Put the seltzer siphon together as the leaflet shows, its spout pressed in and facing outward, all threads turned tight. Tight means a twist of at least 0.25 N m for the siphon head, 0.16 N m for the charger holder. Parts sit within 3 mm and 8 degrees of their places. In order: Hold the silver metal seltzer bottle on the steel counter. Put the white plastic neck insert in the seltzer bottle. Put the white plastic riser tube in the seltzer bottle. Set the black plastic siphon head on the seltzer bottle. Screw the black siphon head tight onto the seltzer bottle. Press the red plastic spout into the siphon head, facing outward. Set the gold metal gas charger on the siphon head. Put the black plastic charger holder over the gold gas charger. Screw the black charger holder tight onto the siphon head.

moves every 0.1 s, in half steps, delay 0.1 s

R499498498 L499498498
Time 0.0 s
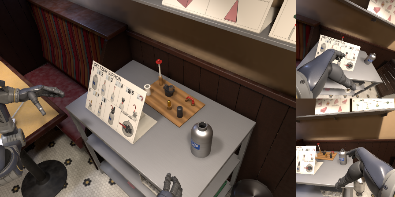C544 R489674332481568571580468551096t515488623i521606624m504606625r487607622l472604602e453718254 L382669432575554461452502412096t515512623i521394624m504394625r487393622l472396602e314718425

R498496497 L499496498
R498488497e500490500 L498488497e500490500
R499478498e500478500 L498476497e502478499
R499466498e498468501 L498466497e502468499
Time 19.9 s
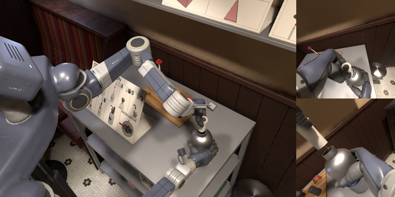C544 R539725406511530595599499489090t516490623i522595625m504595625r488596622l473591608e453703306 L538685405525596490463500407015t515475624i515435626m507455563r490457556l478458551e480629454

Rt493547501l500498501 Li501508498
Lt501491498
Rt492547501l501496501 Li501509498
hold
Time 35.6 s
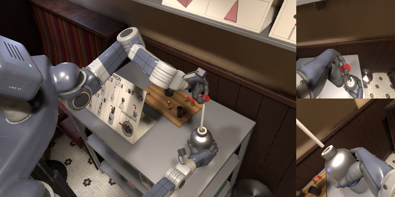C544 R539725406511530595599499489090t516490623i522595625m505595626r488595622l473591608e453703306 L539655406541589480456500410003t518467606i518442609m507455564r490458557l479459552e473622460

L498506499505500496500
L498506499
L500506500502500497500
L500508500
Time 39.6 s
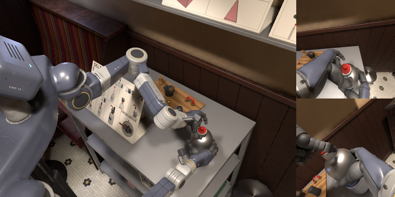C544 R539725406511530595599499489090t516490623i522595625m504595626r489595622l473590608e453703306 L539703406543588482456503410051t515497623i515406625m507456573r490460563l479461557e474646460

Rt495544502m500479498r500491501l501497501 Lt501507500i501493499l500500502
Lt500502499i500498499r500499501
Lt499501500
Rr500492501l501495501
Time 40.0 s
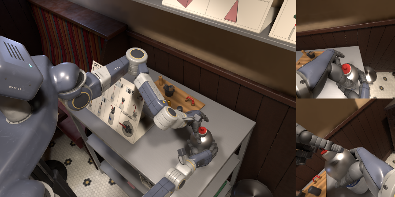C544 R539725406511530595599499489090t516490623i522595625m505595626r488595622l473591608e453703306 L539703406543588482456503410069t515510623i515396624m507457574r490460566l478461559e474646460

hold
hold
Rr500493500l500497501
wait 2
L498498499
L498494499
L498478499
L498460503e501474503
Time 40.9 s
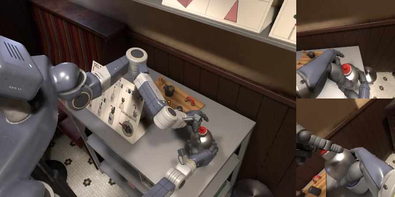C544 R539725406511530595599499489090t516490623i522595625m505595626r488595622l473591608e453703306 L539702406543588482456503410070t515511623i515395624m507456574r490460566l478461560e474646460

L493448524501492503500
L486450549500484507500
L479478573498478510500
L476512588496472512500e460498533
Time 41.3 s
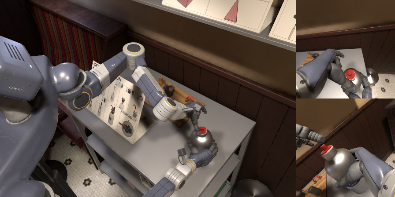C544 R539725406511530595599499489090t516490623i522595625m505595626r488595622l473591608e453703306 L537693412542589485462502408070t515511623i515395624m507456574r490460566l478461560e472640463

L472528593498470513500e458500532
L474528594498470513500e459506528
L475528592498470513500e456510528
L473528591498470513500e460510523
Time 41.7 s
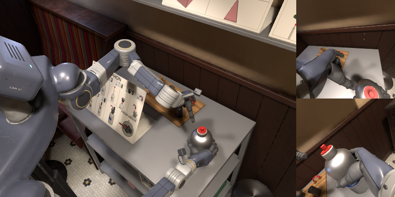C544 R539725406511530595599499489090t516490623i522595625m505595626r488595622l473591608e453704305 L532697432536593491483497401070t515511623i515395624m507456574r490460566l478461560e462640471

Rr500492501l501496501 L473528591498470513500e462510520
L472530593498470513500e463508518
L474528594498470513500e468506514
L475528592498470513500e473510511
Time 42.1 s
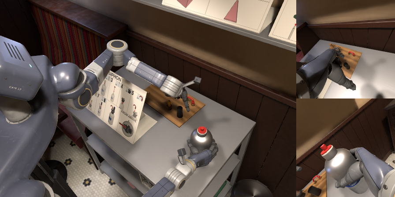C544 R539725406511530595599499489090t516490623i522595625m505595626r488595622l473590608e453703305 L526704453528596497506495400070t515511623i515395624m507456574r490460566l478461560e453643475

L475528592498472513500e477508508
L475528592498472513500e484506506
L475526592498470513500e488508504
L475526592498470513500e498512499
